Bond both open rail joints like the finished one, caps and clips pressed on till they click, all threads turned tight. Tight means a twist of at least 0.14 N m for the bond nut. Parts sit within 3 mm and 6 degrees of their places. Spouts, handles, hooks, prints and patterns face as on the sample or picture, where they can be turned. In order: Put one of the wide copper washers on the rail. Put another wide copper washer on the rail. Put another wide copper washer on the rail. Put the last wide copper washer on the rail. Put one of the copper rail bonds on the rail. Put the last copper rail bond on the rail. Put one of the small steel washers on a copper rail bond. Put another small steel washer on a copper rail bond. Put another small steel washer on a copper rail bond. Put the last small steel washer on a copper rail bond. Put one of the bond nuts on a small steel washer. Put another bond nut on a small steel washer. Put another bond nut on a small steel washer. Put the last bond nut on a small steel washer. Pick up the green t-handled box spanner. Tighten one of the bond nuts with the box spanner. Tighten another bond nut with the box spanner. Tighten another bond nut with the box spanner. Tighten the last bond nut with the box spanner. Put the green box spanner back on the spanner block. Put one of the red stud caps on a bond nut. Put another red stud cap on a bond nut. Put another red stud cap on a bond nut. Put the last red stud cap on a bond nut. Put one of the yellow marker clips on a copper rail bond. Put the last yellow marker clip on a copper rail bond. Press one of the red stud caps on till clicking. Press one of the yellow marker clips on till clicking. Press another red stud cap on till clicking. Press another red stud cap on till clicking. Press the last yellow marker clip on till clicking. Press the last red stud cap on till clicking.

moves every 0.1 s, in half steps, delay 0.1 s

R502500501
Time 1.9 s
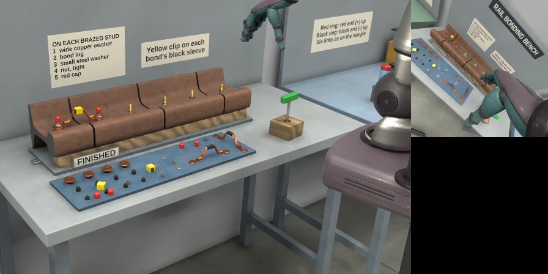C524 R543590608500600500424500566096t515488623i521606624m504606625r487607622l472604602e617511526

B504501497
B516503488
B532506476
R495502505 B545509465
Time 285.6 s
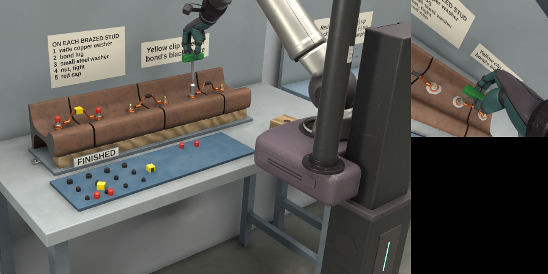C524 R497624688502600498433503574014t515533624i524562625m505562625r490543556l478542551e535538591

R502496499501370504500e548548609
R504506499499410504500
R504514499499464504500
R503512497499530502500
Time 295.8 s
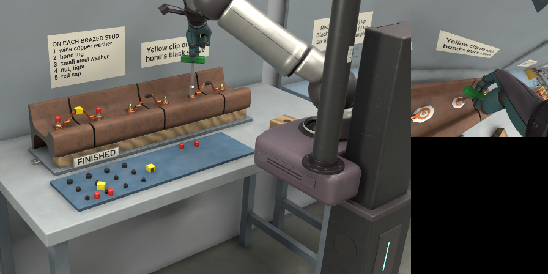C524 R497626688501600500508500600014t515533624i523562625m506563625r490541557l478541552e510557574

R502458499499478502500
R499466496500466500500t503527489r500501499
R496470493500458500500t503526489i498486494m500487494
R491476489500454500500
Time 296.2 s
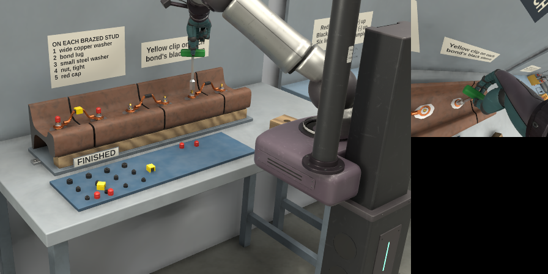C524 R497620688500600500497500600014t515533624i523562625m505562625r490542556l478542551e514551574

R485480486500454500500t502525490i499486495r500501500e546456513
R483484485500454500500t502527489i499485495e543462516
R480486482500454500500t503529487i498484494m500485493
R482488483499454502500
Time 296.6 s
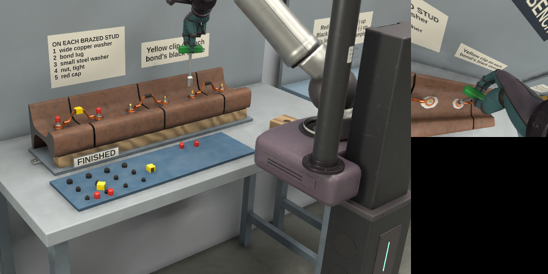C524 R495617686501600500471500596014t515533624i524562625m506562625r490543556l478542551e522543576

R480490482499454502500t503528488i498485495m499486494
R480492482499454502500
R480492482500452500500
R480492482500452500500t502527489
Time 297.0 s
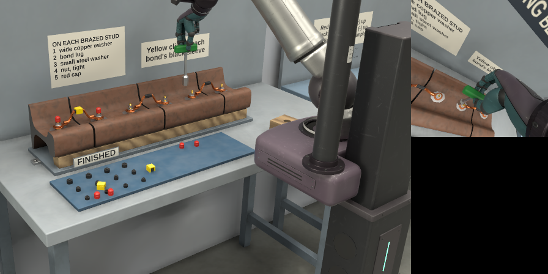C524 R491615683500600500447500585014t515533624i524562625m506562625r490543556l478542551e530537580

R480492482499452502500t502526490i498486495m500487494
R480494482499454502500t502525490
R480496482499454502500i498487495
R480498482500454500500t502524490m499488494e513504529
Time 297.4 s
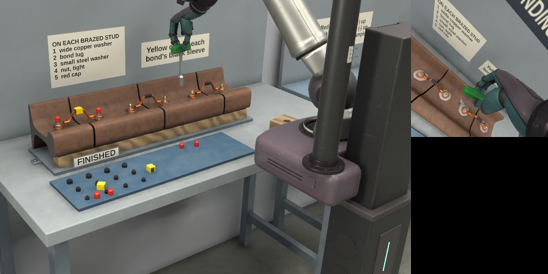C524 R487615680500600500426501567014t515533624i524561625m506562625r490543556l478542551e536535584

R480498482500454500500m499488495e508508529
R480500482500454500500e506510529
R478498481499452502500t503526489m500487494e506512531
R480500482499452502500t503527489i498487495
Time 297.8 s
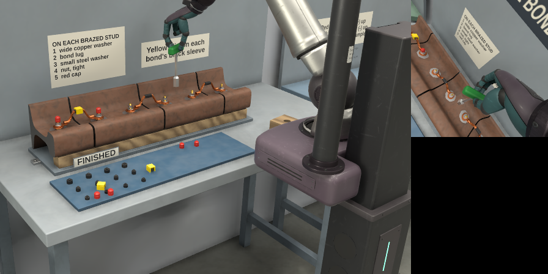C524 R483615677501600500411501545014t514532624i524561625m506562625r490543556l478542551e538536589

R480500482499454502500
R480502482499454502500
R481504480500454500500i497487495m498487494
R481506480500454500500
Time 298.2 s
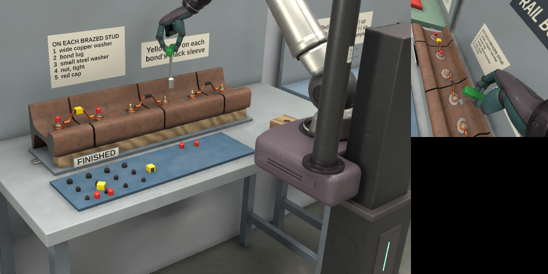C524 R479615674500600500402500519014t514533624i524561625m507563625r490543556l478542551e538538594

R482508483500456500500
R487516488498464501500
R494522492498472501500t504528489i498486495m499486494
R499518496
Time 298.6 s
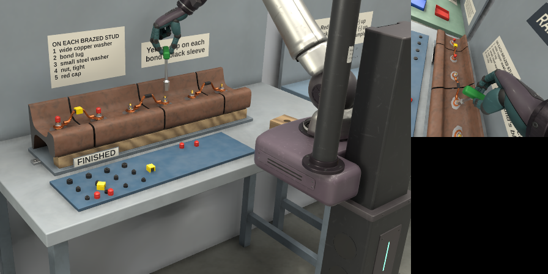C524 R476617671500600500400500494014t514533624i523561625m506562625r490543556l478542551e538541599

hold
hold
hold
Rt503526489m500487494
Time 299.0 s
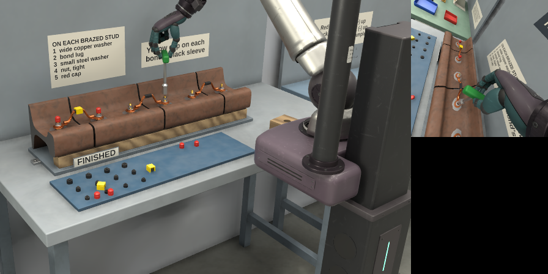C524 R475619671500600499401500487014t515533624i522562625m505562625r490543556l478542551e538543601

hold
hold
R504504499502500499500
R504510501
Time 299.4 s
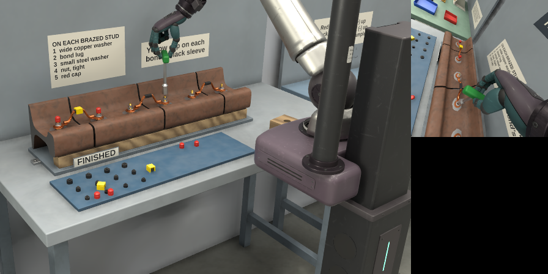C524 R475619671500600499401500487014t515533624i522562625m506562625r490543556l478542551e538543601

R504516501
R504518501
R502518499
R502514499502508501500
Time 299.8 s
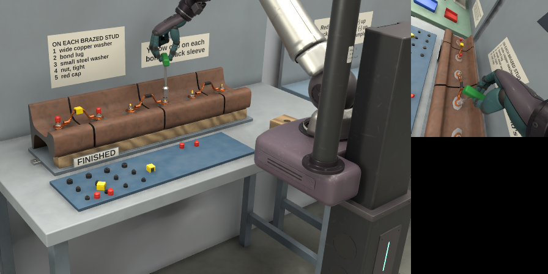C524 R475622671501600500401501487014t515533624i522562625m506562625r490543556l478542551e537544602

R501508498502546501500e490480462
R500508500502590501500e482462422
R502506499500624500500e470460394
R504508499500636500500
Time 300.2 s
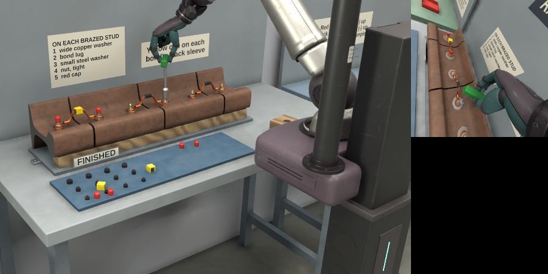C524 R475623671501600501401501516014t515533624i522562625m506562625r490543556l478542551e536541597

R504508501499636502500t502527489
R504508501502630501500e400540374
R504508501502626501500t503528488e377580374
R502506501502622501500e369616382
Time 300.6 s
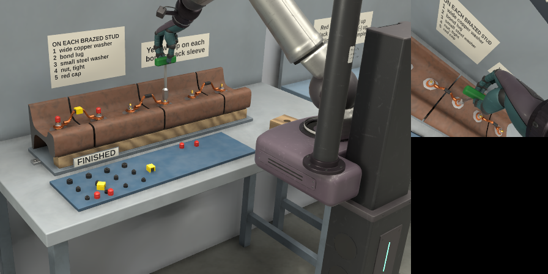C524 R476623672501600499440501580014t514533624i522561625m506562625r490543556l478542551e527539578

R500506500504624501500
R500504500504628499500
R502504499502628499500t503529487i499485494m499486493
R502496499502594499500
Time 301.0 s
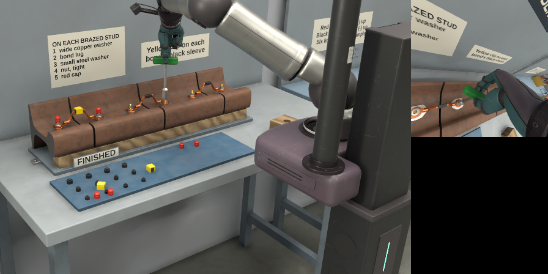C524 R475623672500600500507500600014t514533624i522562625m506562625r490543556l478542551e507559561

R504488499502546499500
R504486499501474498500t504530487m500485493
R505488497500416500500m500484493e543414487
R505492497500382500500
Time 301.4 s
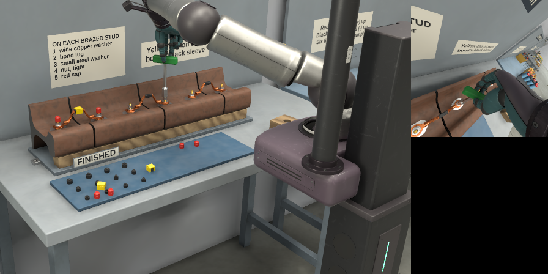C524 R475622672501600500525500597014t514533624i524561625m506563625r490543556l478542551e501569562

R505498497500372500500t504529487m499485493
R502498499502374501500t504528488i497486495
R501496498502376501500e626386606
R499492498501374502500
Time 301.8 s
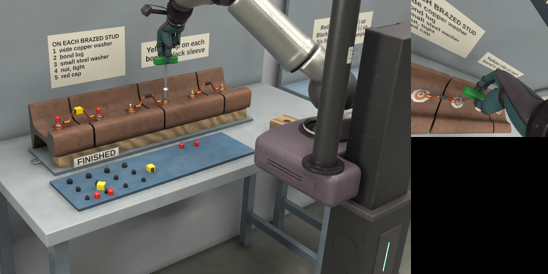C524 R476623672501600499456502590014t514533624i523561625m507563625r490543556l478542551e516547567

R499490498501370502500t504527489m499486494e598458623
R501488498501364504500e575494625
R501488498501360504500
R502494499499370504500
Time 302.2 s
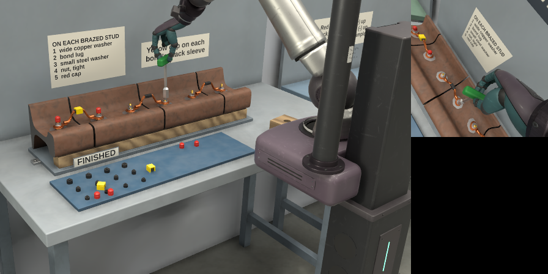C524 R475622671502600500407502536014t514533624i523561625m507563625r490543556l478542551e533538586

R504506499499410504500
R506514500499466504500
R504512499499538502500
R502506499499594502500e484464425
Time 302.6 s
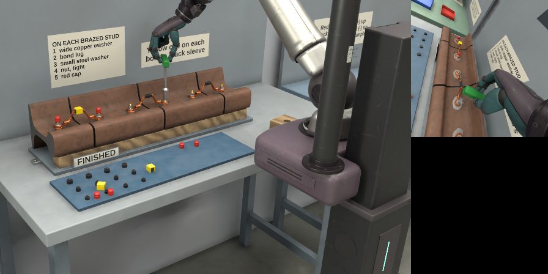C524 R475623671500600501400500492014t514533624i523561625m507563625r490543556l478542551e537543601

R502506499500626500500
R504508501500636500500
R504508501500634500500t505527489i499486495e419514375
R503508503502630501500e393550372
